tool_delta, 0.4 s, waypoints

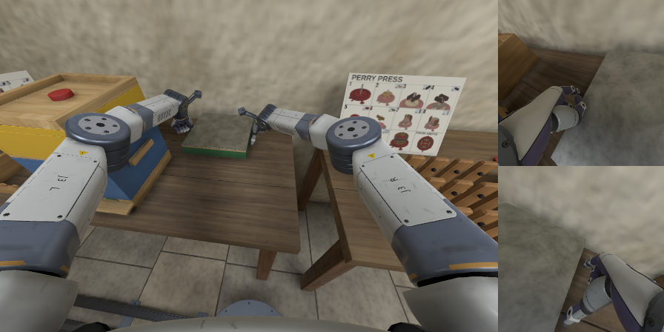R 26 483 681, -26 96 14, 17 -10 98, 72, tips 15 -13 123, 15 105 124, 6 43 74, -10 40 66, -22 39 60. L -274 472 674, 28 96 3, 69 -17 -70, 0, tips 33 -78 94, 29 -110 121, 5 -40 64, -10 -37 59, -22 -38 54. Base. Head 0 46. Camera 522, 0 72 70, 100 0 0

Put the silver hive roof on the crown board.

R524495511500500499501t500500500i501501499m500500501r500500500l500500500 L519527514500500500500t500500500i500500500m500501501r500500500l500500500 B500500500
